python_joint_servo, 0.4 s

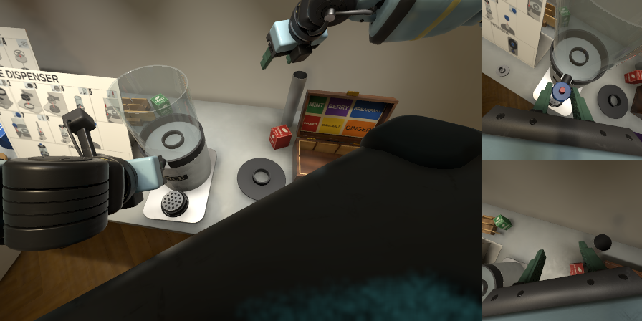R joints 147 67 -119 118 -107 68 62, 535 -350 280, 58 -6 -81, -12 -99 -1, 65. L joints 133 24 -109 136 -123 74 103, 416 39 218, 60 -18 -78, -29 -96 0, 35. Torso joints 444. Base. Camera 154 -34 544, 49 -27 -83, -48 -88 0
right.servo_j([2.570, 1.162, -2.073, 2.067, -1.872, 1.180, 1.079])
right.gripper.move(0.065)
left.servo_j([2.329, 0.422, -1.899, 2.369, -2.153, 1.296, 1.798])
left.gripper.move(0.035)
torso.move(0.444)
base.move(0.000, 0.000, 0.000)

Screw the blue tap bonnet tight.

right.servo_j([2.574, 1.163, -2.071, 2.067, -1.870, 1.182, 1.076])
left.servo_j([2.401, 0.648, -2.036, 2.342, -2.056, 0.737, 1.043])
left.gripper.move(0.030)
